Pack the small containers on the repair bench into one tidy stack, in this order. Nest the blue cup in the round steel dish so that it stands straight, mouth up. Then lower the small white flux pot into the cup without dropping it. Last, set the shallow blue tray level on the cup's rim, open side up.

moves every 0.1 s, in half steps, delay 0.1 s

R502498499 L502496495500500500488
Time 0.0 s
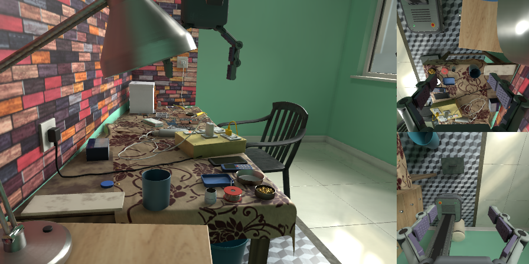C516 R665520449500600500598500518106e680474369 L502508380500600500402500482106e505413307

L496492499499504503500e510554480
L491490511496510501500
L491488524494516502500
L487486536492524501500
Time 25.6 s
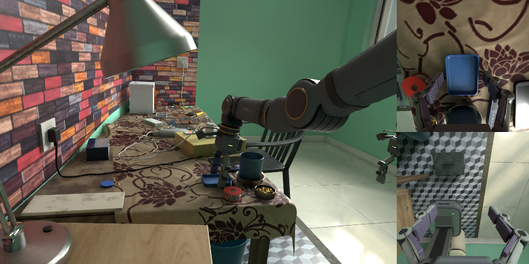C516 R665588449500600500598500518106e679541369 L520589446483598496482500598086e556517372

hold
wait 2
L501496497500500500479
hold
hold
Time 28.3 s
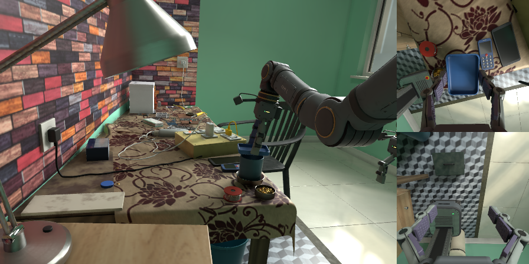C516 R665588449500600500598500518106e679541369 L547564451483599501508500600069e571524371

hold
L500498500
hold
hold
hold
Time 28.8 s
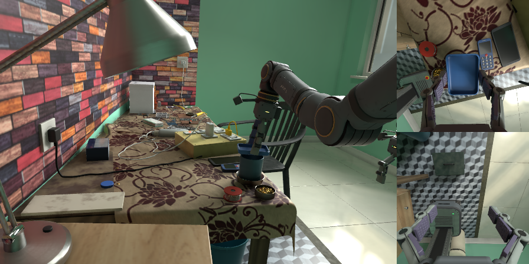C516 R665588449500600500598500518106e679541369 L547564451483599501508500600069e571524372

L501506497
L501516497
L501520497
L499514498
L499506498
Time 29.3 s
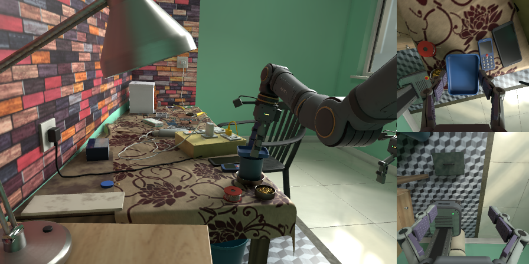C516 R665588449500600500598500518106e679541369 L547566451483599501508500600069e571524371

hold
hold
L501500497501500502517
hold
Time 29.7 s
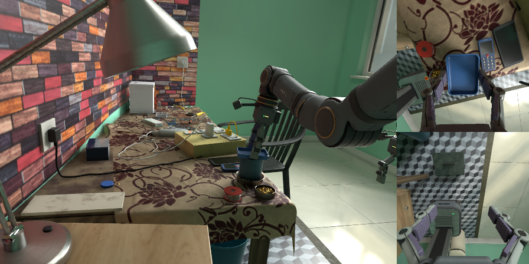C516 R665588449500600500598500518106e679541369 L547567451483599501508500600069e571524371

hold
hold
hold
hold
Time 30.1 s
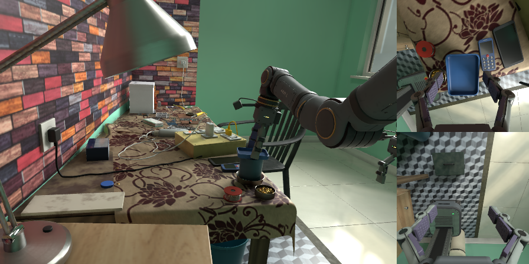C516 R665588449500600500598500518106e679541369 L547567451482598501508500600086e571524371

L501492497
L501468497
L497440499
L487416506
L471406514
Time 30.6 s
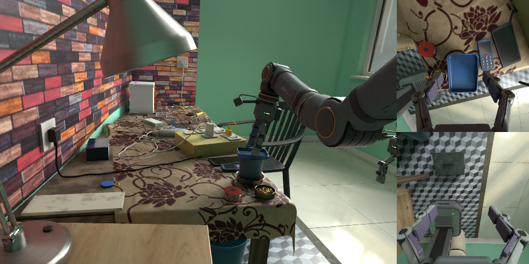C516 R665588449500600500598500518106e679541369 L547563451482598501508500600086e571524372

L450412528
L434422535
L435440537
L443454530
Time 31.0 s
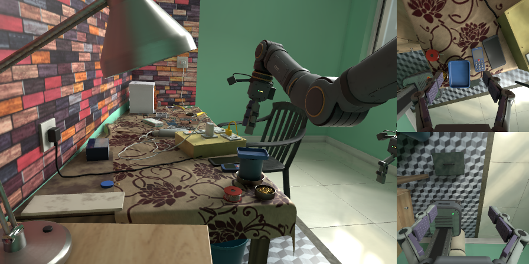C516 R665588449500600500598500518106e679541369 L540548456482598501508500600086e566514378

L466472518
hold
hold
hold
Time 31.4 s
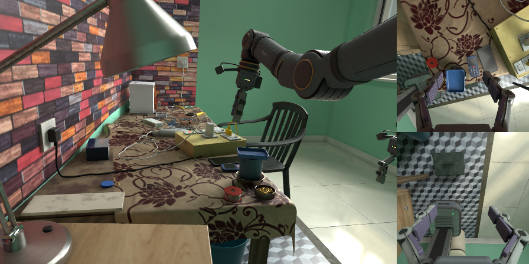C516 R665588449500600500598500518106e679541369 L532542460482598501508501600086e561504382

hold
hold
hold
hold
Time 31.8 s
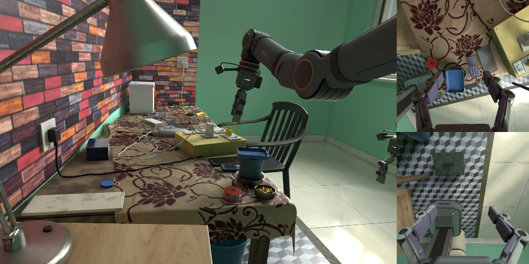C516 R665588449500600500598500518106e679541369 L532542460482598501508500600086e561504382

hold
hold
hold
hold
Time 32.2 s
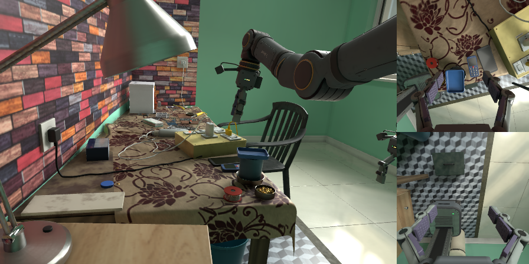C516 R665588449500600500598500518106e679541369 L532542460482598501508500600086e561504382

done
